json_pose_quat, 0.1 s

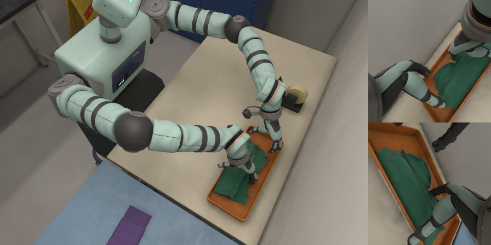R 631 -95 30, -24 -20 -95, 94 21 -29, 81, tips 13 -24 96, 18 94 102, 4 96 105. L 654 27 91, -26 -6 -96, -94 24 24, 75, tips 13 4 105, 18 -83 105, 3 -83 105. Base. Camera 654 -457 883, -28 44 -85, 85 52 -1
{"right": {"position": [0.631, -0.095, 0.030], "rotation": [0.035, -0.609, -0.777, 0.156], "gripper": 0.081, "thumb": [0.013, -0.024, 0.096], "index": [0.018, 0.094, 0.102], "middle": [0.004, 0.096, 0.105]}, "left": {"position": [0.654, 0.027, 0.091], "rotation": [0.122, 0.613, -0.778, -0.059], "gripper": 0.075, "thumb": [0.013, 0.004, 0.105], "index": [0.018, -0.083, 0.105], "middle": [0.003, -0.083, 0.105]}, "base": [0.000, 0.000, 0.000]}

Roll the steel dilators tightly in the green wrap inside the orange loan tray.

{"right": {"position": [0.635, -0.095, 0.029], "rotation": [0.036, -0.609, -0.777, 0.155], "thumb": [0.012, -0.024, 0.096], "index": [0.018, 0.095, 0.102], "middle": [0.004, 0.098, 0.103]}, "left": {"index": [0.017, -0.084, 0.105]}}
